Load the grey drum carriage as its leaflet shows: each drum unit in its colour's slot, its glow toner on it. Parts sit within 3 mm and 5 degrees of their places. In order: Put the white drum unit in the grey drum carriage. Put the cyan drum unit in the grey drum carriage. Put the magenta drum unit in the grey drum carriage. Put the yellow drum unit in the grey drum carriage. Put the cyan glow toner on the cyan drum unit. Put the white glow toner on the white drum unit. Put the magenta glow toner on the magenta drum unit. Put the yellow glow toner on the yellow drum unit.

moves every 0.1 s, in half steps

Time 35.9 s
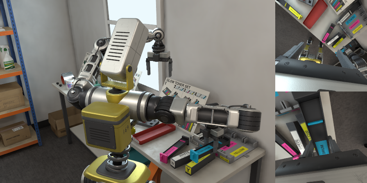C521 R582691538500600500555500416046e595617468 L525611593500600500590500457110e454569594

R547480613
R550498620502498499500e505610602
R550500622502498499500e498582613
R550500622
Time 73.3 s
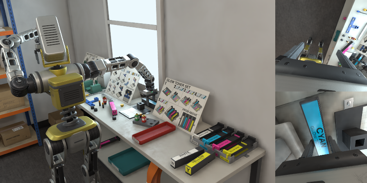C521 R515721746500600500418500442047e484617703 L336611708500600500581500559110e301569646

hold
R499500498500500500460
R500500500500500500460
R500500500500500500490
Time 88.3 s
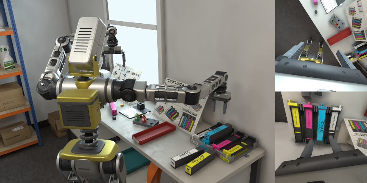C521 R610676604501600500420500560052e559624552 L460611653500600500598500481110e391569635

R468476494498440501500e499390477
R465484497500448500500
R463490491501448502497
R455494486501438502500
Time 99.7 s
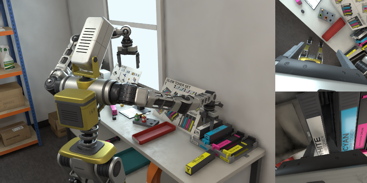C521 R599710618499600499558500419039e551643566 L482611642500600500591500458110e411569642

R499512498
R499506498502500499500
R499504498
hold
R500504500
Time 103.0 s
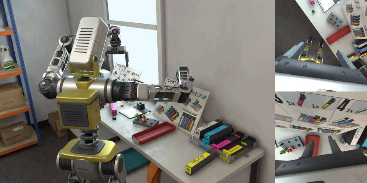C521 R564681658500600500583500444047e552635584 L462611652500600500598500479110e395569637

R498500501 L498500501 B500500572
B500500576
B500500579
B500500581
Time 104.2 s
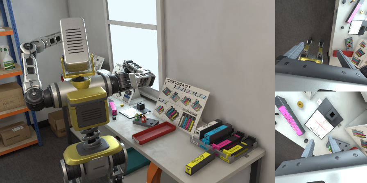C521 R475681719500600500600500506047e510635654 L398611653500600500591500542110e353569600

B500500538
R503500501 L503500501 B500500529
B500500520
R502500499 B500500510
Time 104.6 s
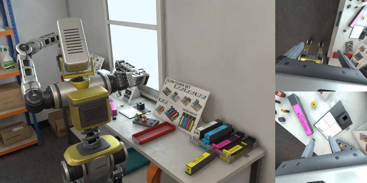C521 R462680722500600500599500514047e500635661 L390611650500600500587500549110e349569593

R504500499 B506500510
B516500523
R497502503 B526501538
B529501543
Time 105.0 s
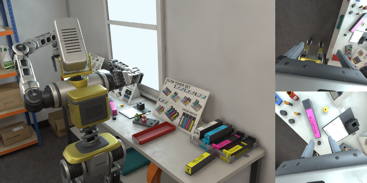C521 R445681731499600500598500522047e491635670 L380611654500600500583500556110e344569593

B523501535
B511500517
R507498496
hold
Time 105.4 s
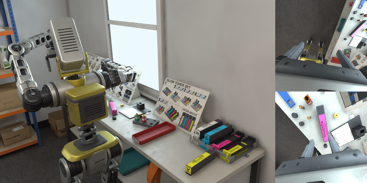C521 R435681735500600500597500526047e480635680 L373611655500600500580500560110e339569593

hold
hold
hold
hold
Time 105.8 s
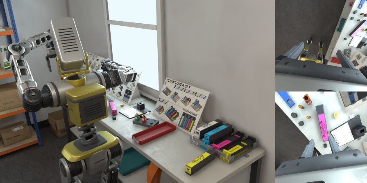C521 R436681735500600500597500526047e481635679 L373611655500600500580500560110e339569592

R508520504
R513542506500502500500
R516566509
R514580510500502500500
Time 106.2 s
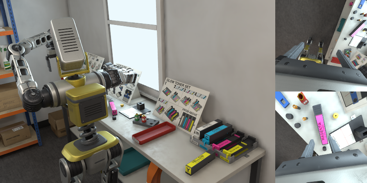C521 R438691736500600500597500525047e481637678 L373611655500600500580500560110e339569593

R508580506
R503570503
R502554499
R500538500
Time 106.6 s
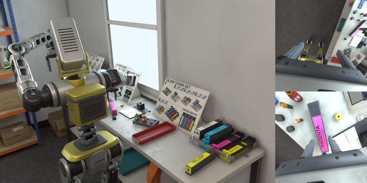C521 R439705737500600500597500525047e479642677 L373611655500600500580500560110e339569593

R500520500
hold
R500500500
hold
R500502500
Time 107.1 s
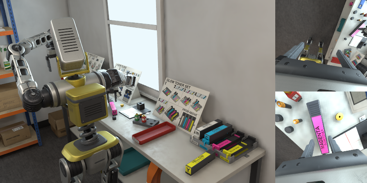C521 R439706737500600500597500525047e479643677 L373611655500600500580500560110e339569593

R500518500
R500538500
R500552500
R498554501
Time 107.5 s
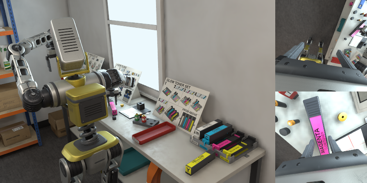C521 R439715737500600500597500525047e477646677 L373611655500600500580500560110e339569593

R500546500
R500534500
R500520500
R500508500
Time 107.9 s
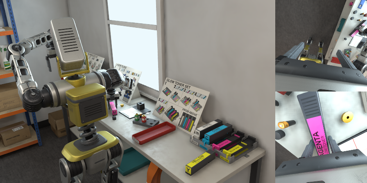C521 R439721737500600500597500525047e474648676 L373611655500600500580500560110e339569593

R500502500
R501500502502500499460
R500500500502500499460
R500500500500500500490
R500500500500500500490
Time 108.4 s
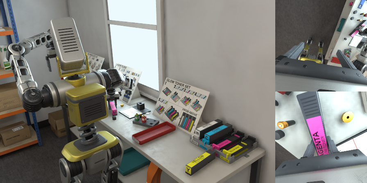C521 R439721737500600500597500525039e474648676 L373611655500600500580500560110e339569593

R500500500500500500490
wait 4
R500472500
R500442500
R499406503
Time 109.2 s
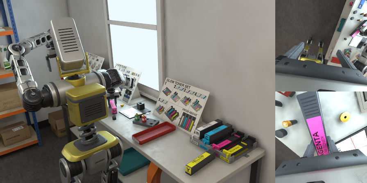C521 R439718737500600500597500525039e476646677 L373611655500600500580500560110e339569593

R502386499500502500500
R516378497500506500500
R535384490500514500500
R564400484500524500500
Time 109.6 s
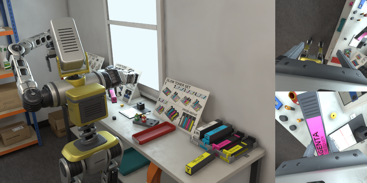C521 R441695736500600501598499522039e485637677 L373611655500600500580500560110e339569593

R588418478498532501500
R601428474498536501500
R603432473500538500500
R604432475500540500500
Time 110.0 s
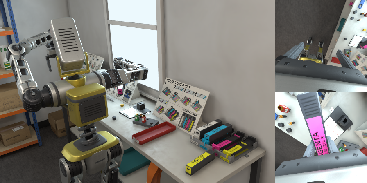C521 R462676731500600501600500495039e502628670 L373611655500600500580500560110e339569593

R604432475498540501500
R604432475500540500500
R604432475500538500500
R603430473500538500500
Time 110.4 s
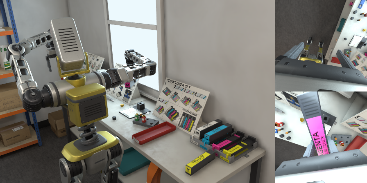C521 R484661725500600501594500466039e515618660 L373611655500600500580500560110e339569593

R599432474500538500500
R592438477500534500500
R580448481500530500500
R561460486500522500500
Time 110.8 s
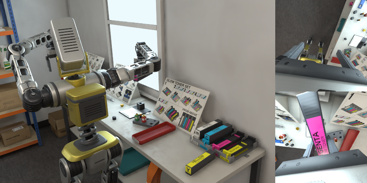C521 R502650720500600500584501445039e521610651 L373611655500600500580500560110e339569593

R541472490500514500500
R521484495499508498500
hold
hold
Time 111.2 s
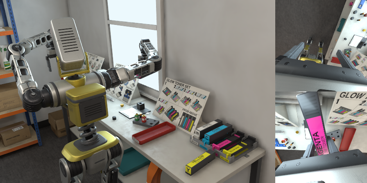C521 R510645719500600500578500437039e522609650 L373611655500600500580500560110e339569593

hold
B499500500
B495500500
B488500499
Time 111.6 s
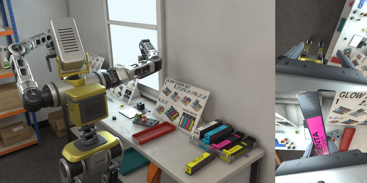C521 R510645718500600500578500437039e522609649 L373611655500600500580500560110e339569592

B479500499
B470500499
B462500499
B455500498
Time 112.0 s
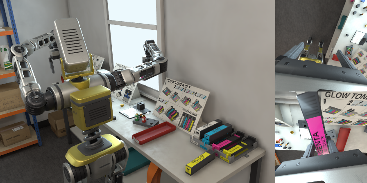C521 R519645706500600500578500437039e529609640 L382611643500600500581500559110e346569583

B449500497
B443500497
B438500498
B434500498
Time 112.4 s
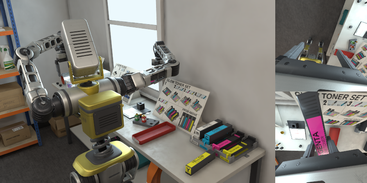C521 R535645685500600500577500436039e544609619 L398611623500600500581500559110e361569564

B431501497
B429501497
B429500497
B429500497
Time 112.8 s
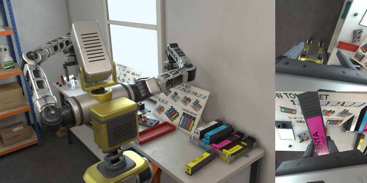C521 R554645660500600500577500436039e562609594 L416611599500600500582500558110e378569540

B431500497
B434500497
B438500497
B442500497
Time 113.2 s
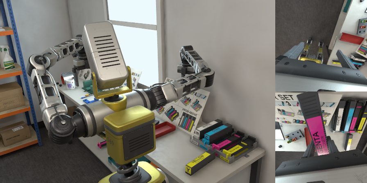C521 R569645639500600500576500435039e580609570 L431611579500600500582500557110e395569518

B448500498
B454500498
B462500499
B470500499
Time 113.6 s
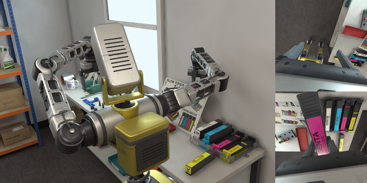C521 R583645620500600500576500435039e592609552 L444611561500600500582500557110e407569501

B478500499
B486500499
B495500498
B500500488
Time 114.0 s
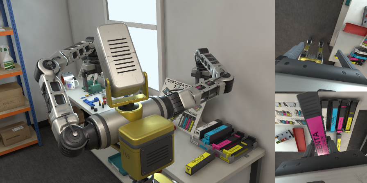C521 R586645615500600500575500434039e596609547 L447611557500600500583500556110e411569496

B501500471
R504500499 B500500454
L506498498 B499500442
R503498497 B499500439
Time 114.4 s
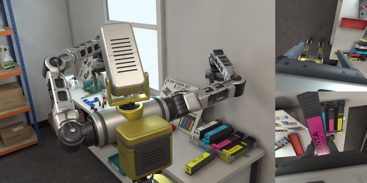C521 R607645601500600500565500424039e604608534 L461611563500600500590500544110e415569506

B499500443
B500500454
B500500470
hold
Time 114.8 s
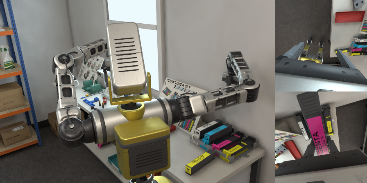C521 R621645586500600500556500417039e613608517 L472611566500600500594500533110e421569517

R495498504 L496500499
hold
hold
hold
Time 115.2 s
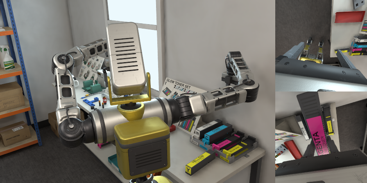C521 R621645587500600500556500417039e612609518 L472611566500600500594500533110e421569516

hold
hold
R498522501
R498552501
